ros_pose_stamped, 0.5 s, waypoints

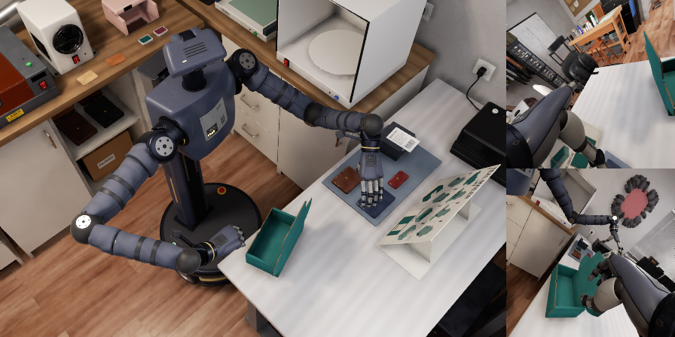R 416 -281 1052, 9 41 -91, 21 88 42, 17, tips 15 24 125, 15 69 125, 6 43 75, -10 40 66, -22 39 59. L 650 115 1064, 6 -15 -99, -58 80 -16, 96, tips 15 36 107, 21 -130 107, 4 -130 108, -12 -131 105, -31 -125 83. Base. Camera 869 -772 2418, -34 45 -82, 81 59 -1
right_pose: {position: {x: 0.4164, y: -0.2811, z: 1.0524}, orientation: {x: 0.110, y: 0.970, z: 0.215, w: 0.021}}
right_gripper: {position: 0.0170}
right_thumb: {thumb_x: 0.0150, thumb_y: 0.0243, thumb_z: 0.1245}
right_index: {index_x: 0.0152, index_y: 0.0694, index_z: 0.1251}
right_middle: {middle_x: 0.0064, middle_y: 0.0433, middle_z: 0.0745}
right_ring: {ring_x: -0.0100, ring_y: 0.0399, ring_z: 0.0659}
right_little: {little_x: -0.0215, little_y: 0.0388, little_z: 0.0594}
left_pose: {position: {x: 0.6501, y: 0.1149, z: 1.0641}, orientation: {x: -0.306, y: 0.949, z: -0.082, w: 0.004}}
left_gripper: {position: 0.0960}
left_thumb: {thumb_x: 0.0151, thumb_y: 0.0363, thumb_z: 0.1067}
left_index: {index_x: 0.0212, index_y: -0.1296, index_z: 0.1070}
left_middle: {middle_x: 0.0042, middle_y: -0.1300, middle_z: 0.1084}
left_ring: {ring_x: -0.0124, ring_y: -0.1312, ring_z: 0.1045}
left_little: {little_x: -0.0308, little_y: -0.1252, little_z: 0.0831}
base: {forward: 0.0000, left: 0.0000, turn_left: 0.000}

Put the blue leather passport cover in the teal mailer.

right_pose: {position: {x: 0.4163, y: -0.2805, z: 1.0526}, orientation: {x: 0.110, y: 0.970, z: 0.215, w: 0.021}}
right_thumb: {thumb_x: 0.0146, thumb_y: 0.0247, thumb_z: 0.1237}
right_index: {index_x: 0.0150, index_y: 0.0695, index_z: 0.1251}
right_middle: {middle_x: 0.0064, middle_y: 0.0433, middle_z: 0.0747}
right_ring: {ring_x: -0.0101, ring_y: 0.0400, ring_z: 0.0656}
right_little: {little_x: -0.0210, little_y: 0.0389, little_z: 0.0591}
left_pose: {position: {x: 0.6607, y: 0.1449, z: 1.0298}, orientation: {x: -0.566, y: 0.822, z: -0.068, w: 0.003}}
left_thumb: {thumb_x: 0.0150, thumb_y: 0.0357, thumb_z: 0.1068}
left_index: {index_x: 0.0215, index_y: -0.1296, index_z: 0.1073}
left_middle: {middle_x: 0.0043, middle_y: -0.1301, middle_z: 0.1084}
left_ring: {ring_x: -0.0121, ring_y: -0.1303, ring_z: 0.1040}
left_little: {little_x: -0.0311, little_y: -0.1248, little_z: 0.0835}
